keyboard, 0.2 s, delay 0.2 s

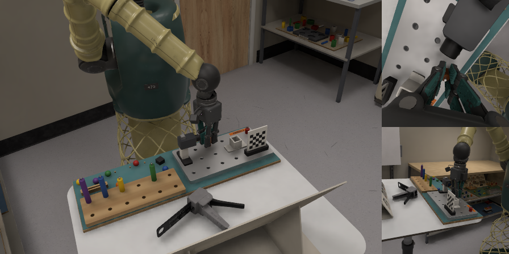R 17 729 932, 1 100 1, -62 0 78, 10. Camera 785, -3 59 81, 100 6 0

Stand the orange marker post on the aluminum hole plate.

> d1 z13
